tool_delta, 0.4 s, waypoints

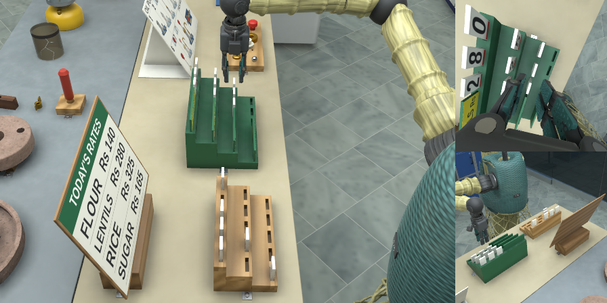R 34 835 1238, 1 100 0, 100 -1 0, 30. Camera 1027, 1 68 73, 100 -2 0

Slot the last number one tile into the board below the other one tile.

R353492498500499500500
